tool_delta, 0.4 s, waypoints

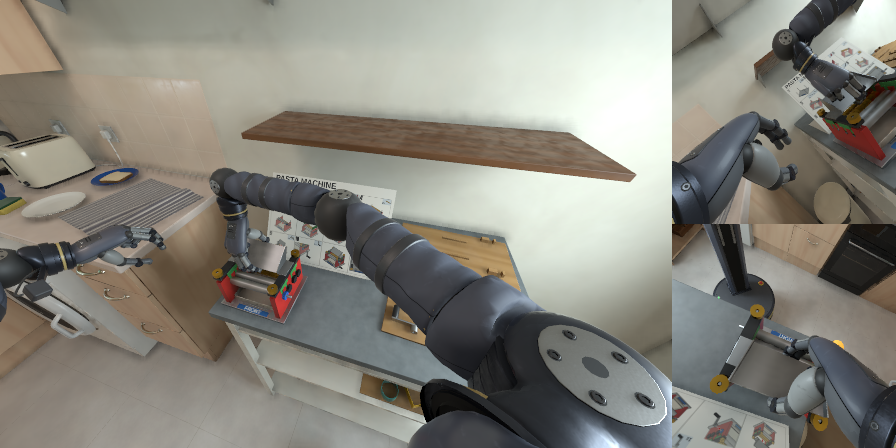R -212 479 453, 38 87 30, -33 43 -84, 57, tips 15 13 124, 24 88 125, 6 82 125, -10 43 56, -22 41 51. L -470 422 407, 33 84 43, -51 54 -68, 30, tips 15 -24 124, 24 -70 125, 6 -69 125, -10 -40 66, -22 -39 59. Base. Head -33 39. Camera 617, 0 63 78, 100 0 0

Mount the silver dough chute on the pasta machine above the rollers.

R501499500500501501501t500499500i500501500m500502500r500500500l501499500 L500500500500500500501t500500500i500500500m500501500r500500500l500500500 E501500
